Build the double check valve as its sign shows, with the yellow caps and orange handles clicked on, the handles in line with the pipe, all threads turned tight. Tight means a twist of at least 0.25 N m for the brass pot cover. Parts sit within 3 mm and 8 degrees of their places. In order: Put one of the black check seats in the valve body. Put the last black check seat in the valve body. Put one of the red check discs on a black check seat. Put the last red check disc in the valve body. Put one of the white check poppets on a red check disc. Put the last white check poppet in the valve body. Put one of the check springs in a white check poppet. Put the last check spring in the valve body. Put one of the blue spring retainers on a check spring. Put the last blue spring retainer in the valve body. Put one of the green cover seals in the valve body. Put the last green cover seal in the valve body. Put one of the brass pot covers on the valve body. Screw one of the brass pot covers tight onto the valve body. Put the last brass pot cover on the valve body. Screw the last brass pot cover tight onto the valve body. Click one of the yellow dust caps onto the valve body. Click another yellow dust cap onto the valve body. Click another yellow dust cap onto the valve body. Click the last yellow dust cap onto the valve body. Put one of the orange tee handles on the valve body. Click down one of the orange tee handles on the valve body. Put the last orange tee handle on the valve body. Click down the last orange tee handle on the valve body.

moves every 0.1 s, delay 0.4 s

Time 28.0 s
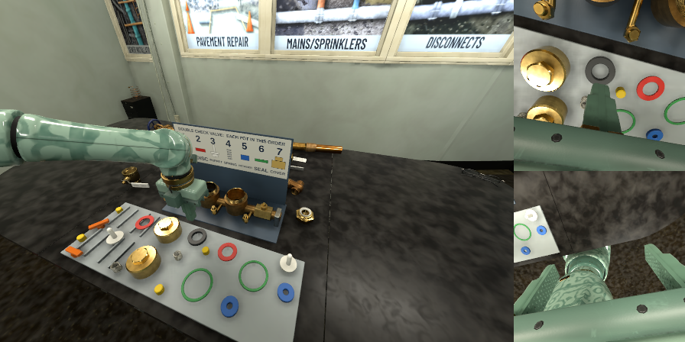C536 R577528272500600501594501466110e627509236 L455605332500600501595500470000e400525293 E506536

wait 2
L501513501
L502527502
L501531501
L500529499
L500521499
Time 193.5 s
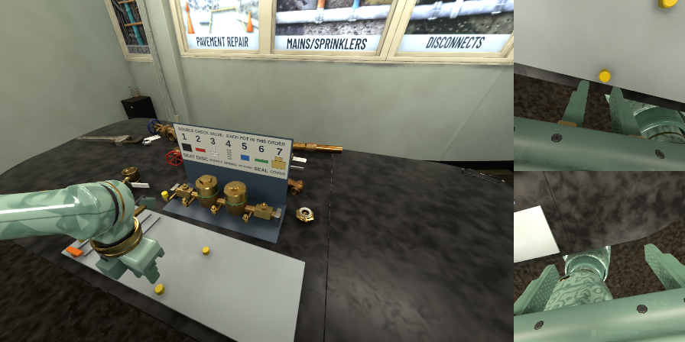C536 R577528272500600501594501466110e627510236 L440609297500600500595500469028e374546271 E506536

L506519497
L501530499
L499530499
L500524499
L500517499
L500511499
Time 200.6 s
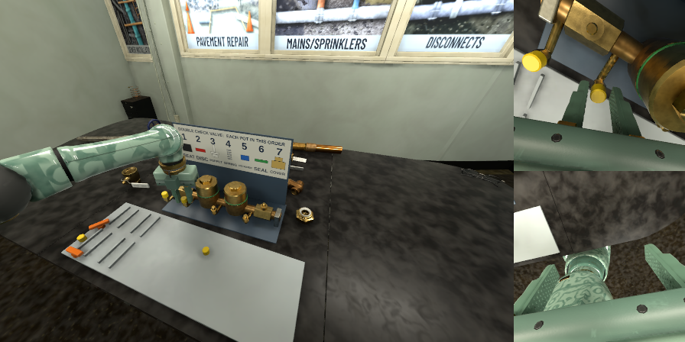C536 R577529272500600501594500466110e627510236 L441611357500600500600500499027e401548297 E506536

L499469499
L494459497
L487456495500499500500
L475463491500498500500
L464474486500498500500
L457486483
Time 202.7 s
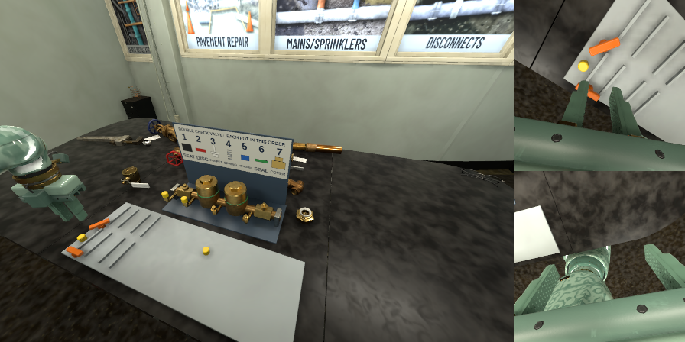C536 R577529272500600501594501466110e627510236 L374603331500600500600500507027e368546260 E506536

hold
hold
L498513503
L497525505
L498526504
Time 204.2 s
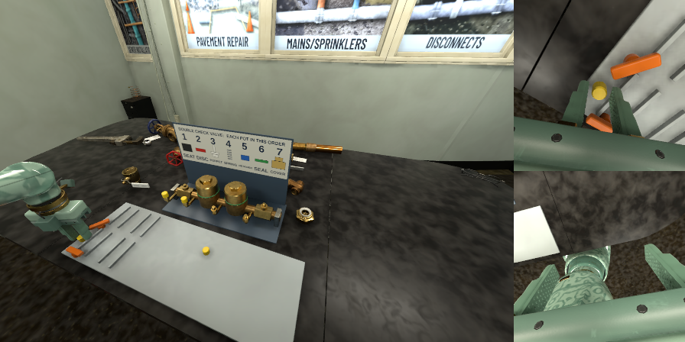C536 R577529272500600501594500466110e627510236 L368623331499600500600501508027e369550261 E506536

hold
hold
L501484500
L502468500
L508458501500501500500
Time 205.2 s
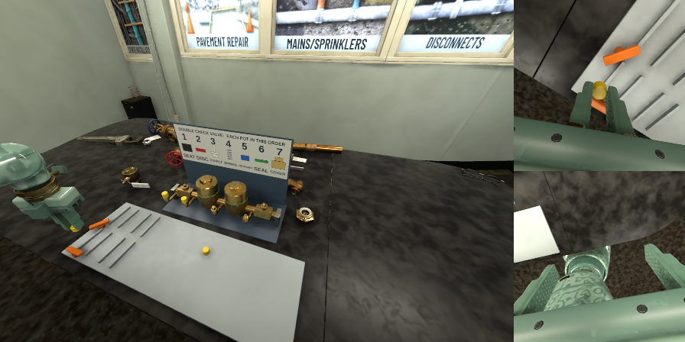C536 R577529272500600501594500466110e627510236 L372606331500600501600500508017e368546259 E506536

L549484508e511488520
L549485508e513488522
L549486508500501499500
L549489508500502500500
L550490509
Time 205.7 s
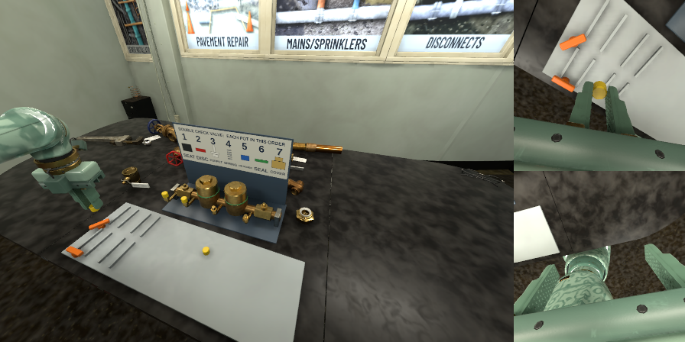C536 R577529272500600501594500466110e627510236 L393593335499600501600500505017e371543265 E506536

L551492509500501499500
L550494508500502499500
L550496508
L550498508
L550499508500501500500
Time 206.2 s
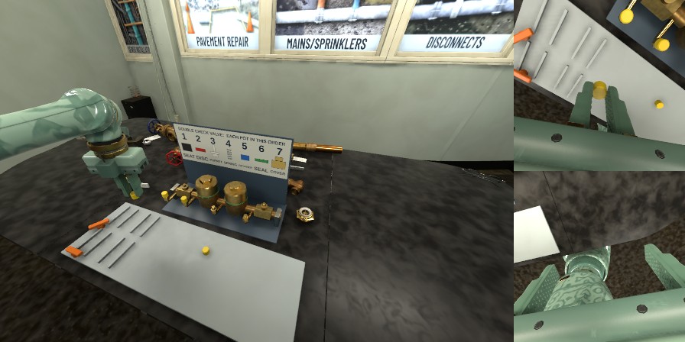C536 R577528272500600501594500466110e627509236 L421586340499600500600501503017e380537279 E506536

L550502509
L549507508501502499500
L541517507
L531525505
L518525503
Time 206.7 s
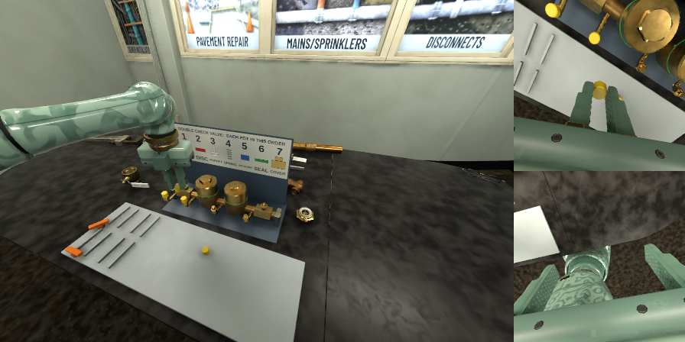C536 R577528272500600501594500466110e627510236 L449585345499600499600501501017e396534293 E506536

L507520501
L501511499500501500500
hold
hold
L500510500
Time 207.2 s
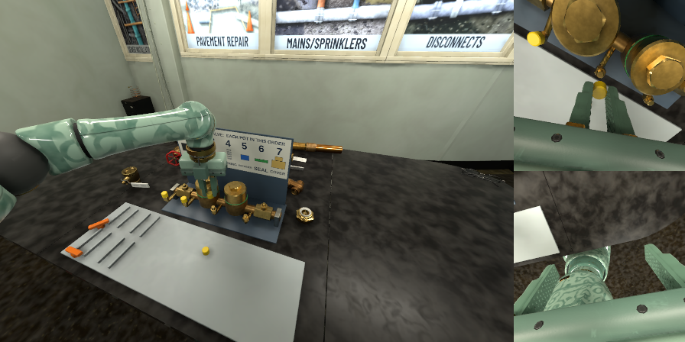C536 R577528272500600501594500466110e627509236 L466596348500600500600500500017e411538301 E506536

L500521500
L499521499
L499514499
L500507499
L500503499
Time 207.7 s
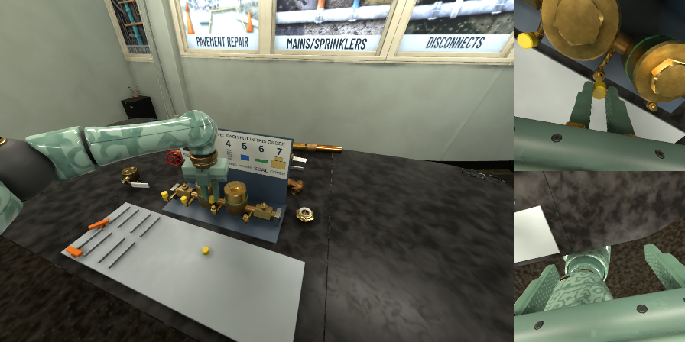C536 R577528272500600501594501466110e627510236 L466602348500600500600500499017e412542302 E506536

hold
L500500499
hold
hold
L500502500
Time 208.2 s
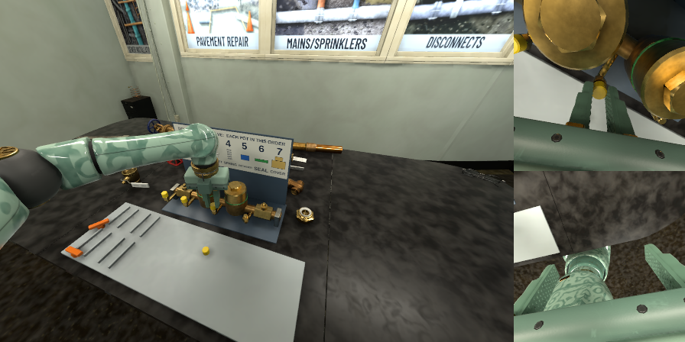C536 R577528272500600501594501466110e627510236 L466607348500600500600500499017e411545302 E506536

L500505499
L500506499
L500507499
L500509499
L500509499
L500509499
hold
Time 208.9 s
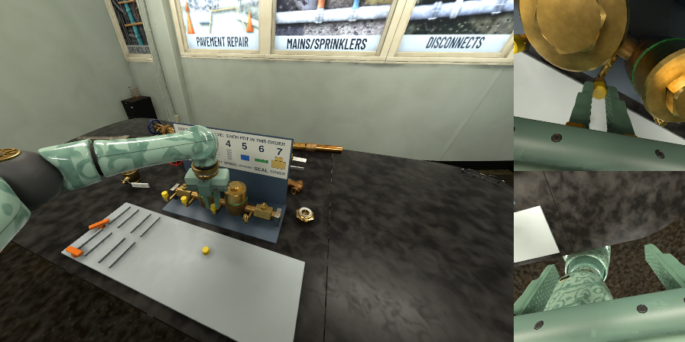C536 R577528272500600501594501466110e627510236 L466608348500600500600500499017e411546302 E506536

hold
L500505499
L500500499
L500499499
L500497499
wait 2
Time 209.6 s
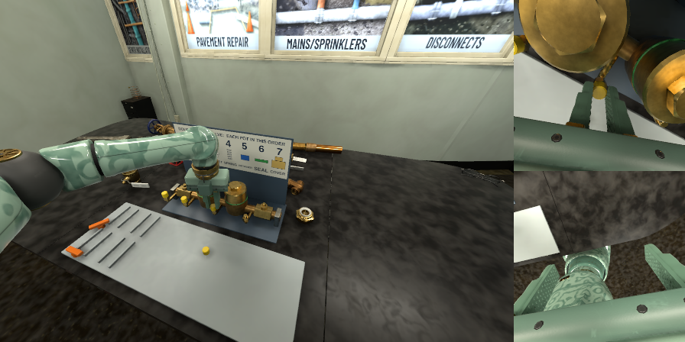C536 R577528272500600501594501466110e627510236 L466608348500600500600500499017e412546302 E506536

L501498499500500500510
L501499499
hold
hold
hold
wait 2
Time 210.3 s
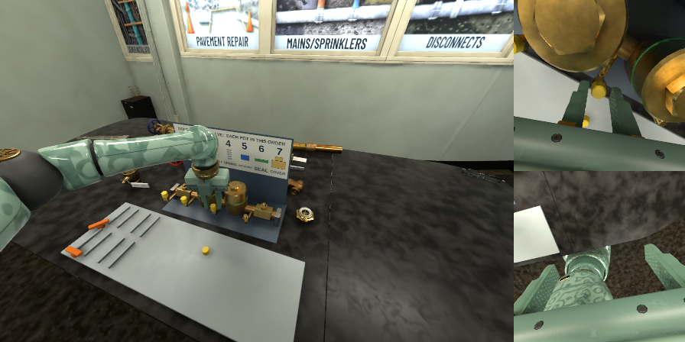C536 R577528272500600501594500466110e627509236 L467608348500600500600500499027e412545302 E506536

L499486499
L499472499500499500500
L500460497501494500500
L499457491500490500500
L497465479500488500500
L495478466500487501500
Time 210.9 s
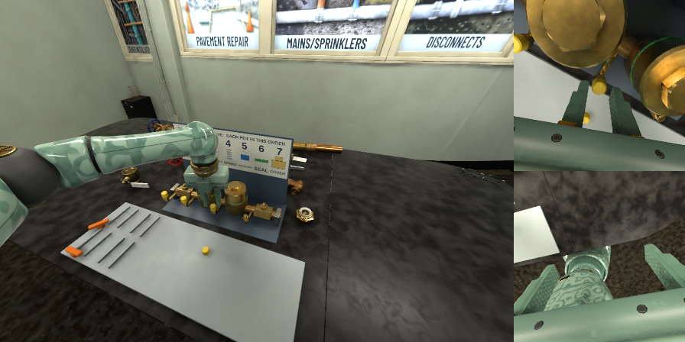C536 R577528272500600501594500466110e627510236 L466603348500600500600500499027e411544302 E506536

L494490457499487500500
L494502455499487500500
L495519464499488500500
L496534474499488500500
L498541485499487500500
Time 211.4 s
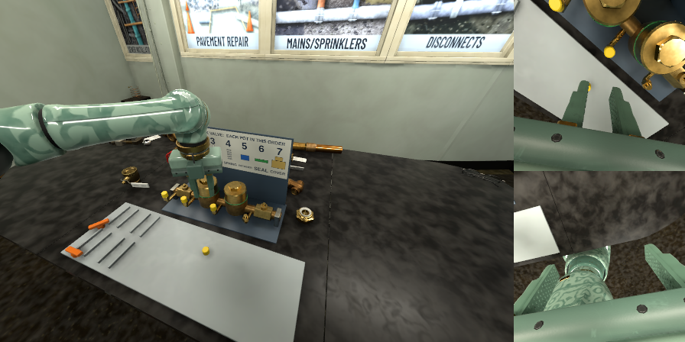C536 R577528272500600501594501466110e627510236 L465586337500600501598500519027e406531298 E506536

L500539493500488500500
L500530497500493500500
L500519498
L500510499
hold
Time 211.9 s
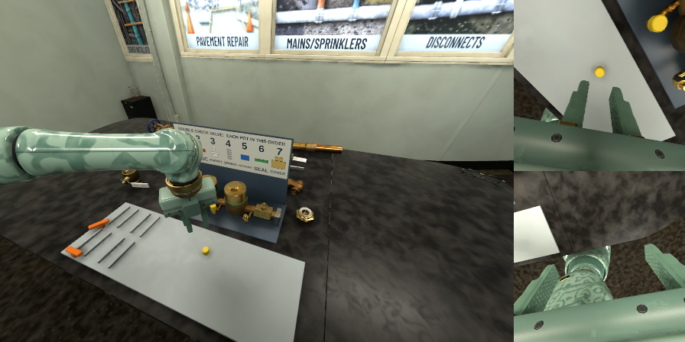C536 R577528272500600501594501466110e627510236 L463601322500600500591500542027e398534294 E506536

hold
hold
L503513497
L505526495
L503530497
L501529499
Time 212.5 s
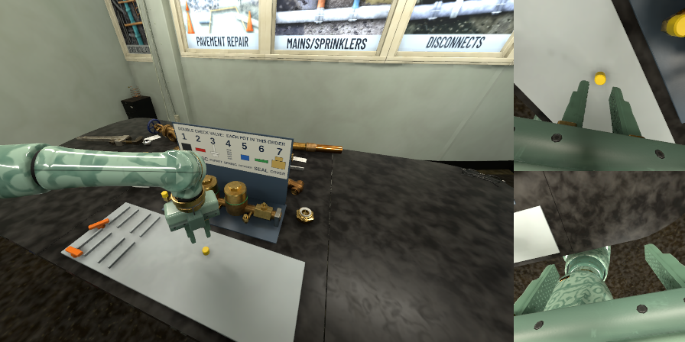C536 R577528272500600501594501466110e627510236 L463609322500600500589500546027e398539295 E506536

L500522499
L500514499
L500507499
hold
hold
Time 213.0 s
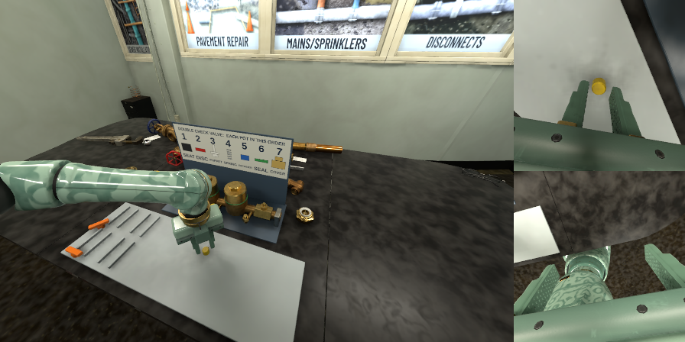C536 R577528272500600501594501466110e627510236 L465621321500600500589500546027e400546297 E506536

L500501499500500500480
L500500499
hold
hold
hold
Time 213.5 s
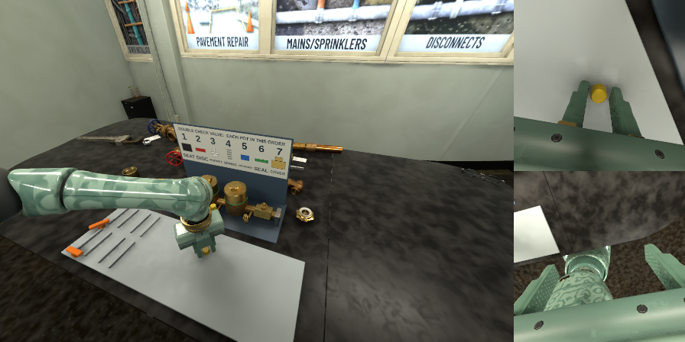C536 R577528272500600501594501466110e627510236 L465625321500600500589500546027e400548297 E506536

hold
L499485500
L499469500
L500458499
L500453499
L501450501499502501500
L503450503499504501500
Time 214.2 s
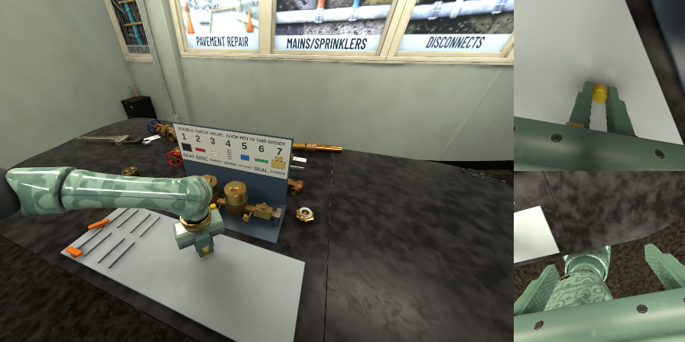C536 R577528272500600501594500466110e627509236 L465620321500600500589500546017e399544296 E506536

L511454508500505500500
L520460514500505500500
L530477520500505500500
L538494526500505500500
L541503528500504500500
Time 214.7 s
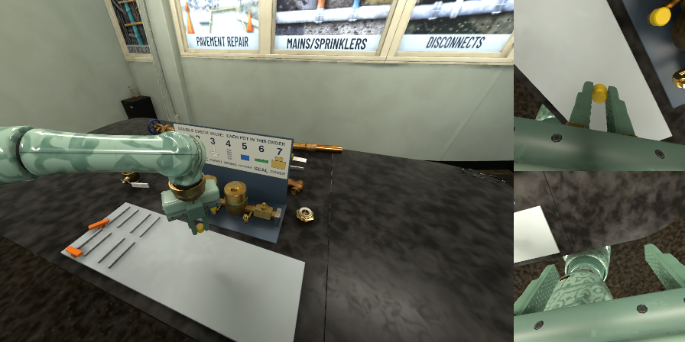C536 R577528272500600501594500466110e627510236 L465597321500600500590500543017e399532295 E506536

L539508526501504500500
L530520520502505499500
L519530513501505499500
L509529507
L503522502
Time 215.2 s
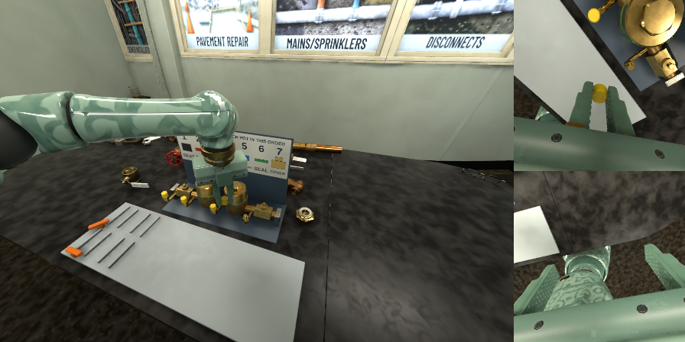C536 R577528272500600501594500466110e627509236 L482586333499600499594501534017e418527302 E506536

L501512500
hold
hold
L499511499
L499521498
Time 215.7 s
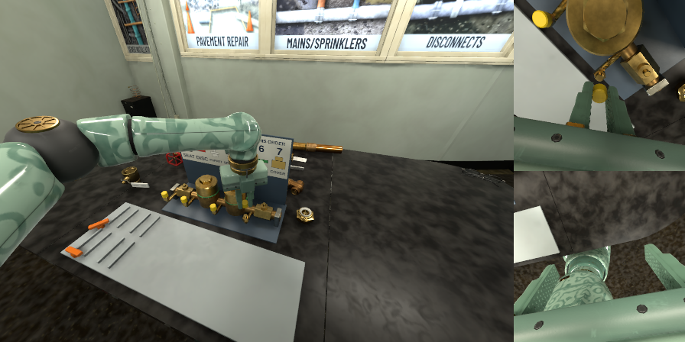C536 R577528272500600501594500466110e627509236 L492599340500600499596500529017e429536306 E506536

L500520499
L500514500
L500508499
L500503499
L500501499
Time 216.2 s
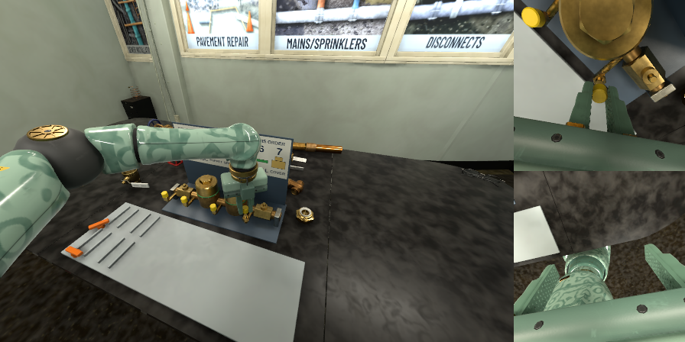C536 R577528272500600501594501466110e627510236 L492605339500600500596500529017e429539306 E506536

hold
hold
L500502500
L500505499
L500507499
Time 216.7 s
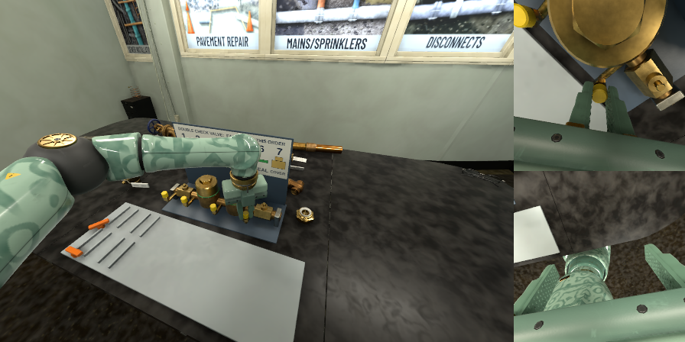C536 R577528272500600501594501466110e627510236 L492609339500600500596500529017e429542307 E506536

L500507499
L500510499
L500511499
hold
L500511499
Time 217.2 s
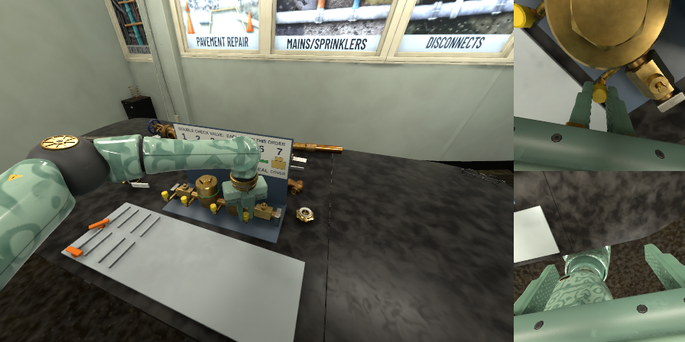C536 R577528272500600501594501466110e627510236 L492610340500600500596500529017e429543307 E506536

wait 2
L500505499
L500500499
L500498499
L500497499
hold
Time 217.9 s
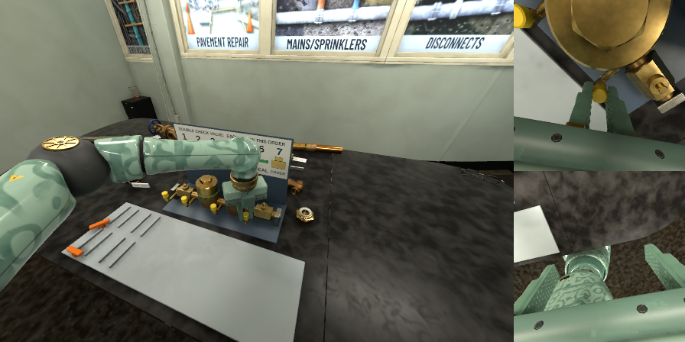C536 R577528272500600501594501466110e627510237 L492610340500600500596500529017e430543307 E506536

hold
L500498499500500500510
L500499499
L500500499
hold
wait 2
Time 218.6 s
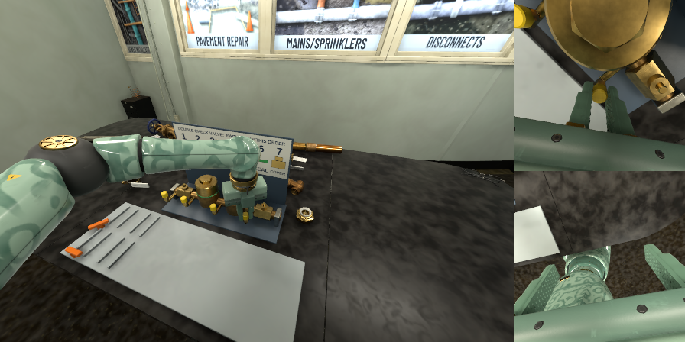C536 R577528272500600501594501466110e627509236 L492610339500600500596500529027e429542307 E506536

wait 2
L500485500
L498469500
L492458500500498500500
L485456500500497500500
L473462500500496500500
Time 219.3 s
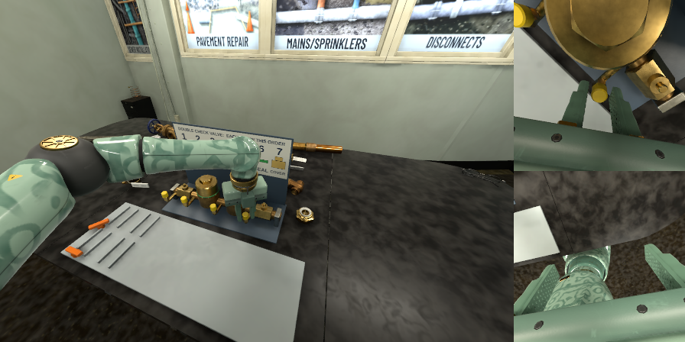C536 R577528272500600501594501466110e627510236 L492610339500600500596500529027e429542307 E506536

L461474500500495500500
L453487500499496500500
L449496500499496500500
L448500500500496501500
L449501500500496501500
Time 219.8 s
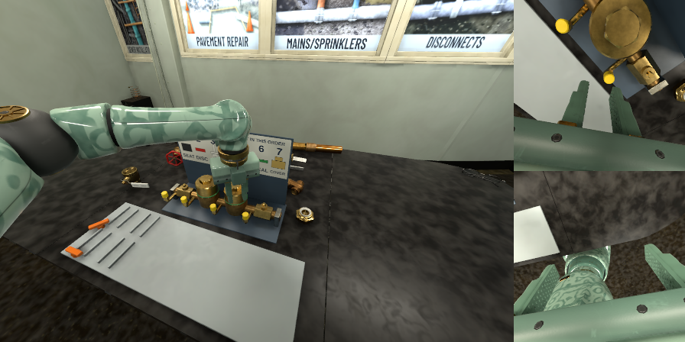C536 R577528272500600501594501466110e627510236 L485590340500600501595500533027e422530304 E506536

L449502500499495500500
L448503500499495500500
L449505501500496501500
L449506501500496501500
L450508500500496501500
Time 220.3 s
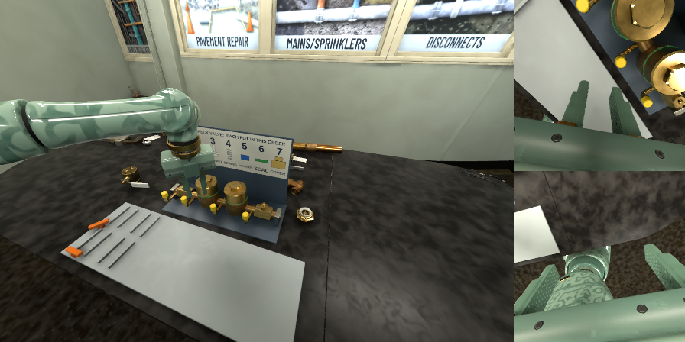C536 R577528272500600501594501466110e627510236 L458587340500600501592500540027e401529295 E506536

L449509500500496500500
L450511500500496500500
L450512500500496501500
L451512500500495501500
L451513500500495500500
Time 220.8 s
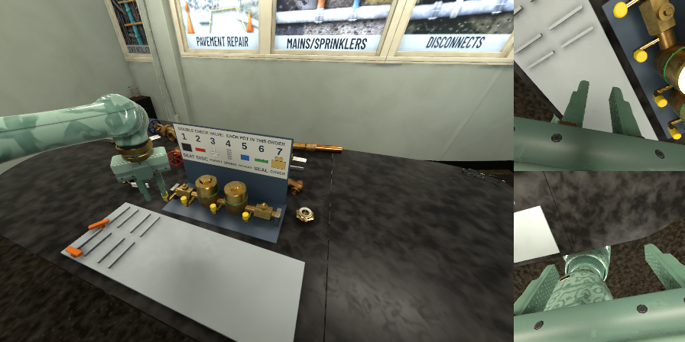C536 R577528272500600501594501466110e627510236 L429590340500600500588500548027e385534283 E506536

L451514500500496500500
L452514501500496501500
L456516501500496501500
L461518500501496500500
L473518500
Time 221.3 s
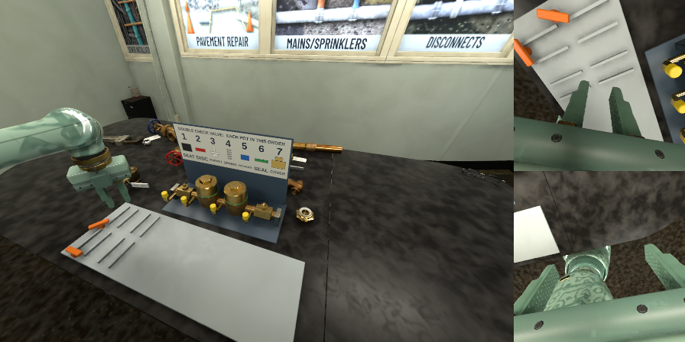C536 R577528272500600501594501466110e627510236 L401597340500600500583500555027e375540273 E506536

L486515499
L496508500500500501500
hold
hold
hold
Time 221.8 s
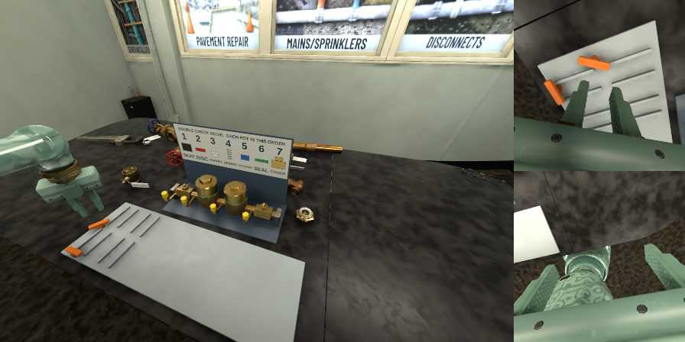C536 R577528272500600501594501466110e627510236 L379606341501600500580499561027e373544269 E506536

L498504500500500500533
L497509500
L497510501
L497510501
L496510500
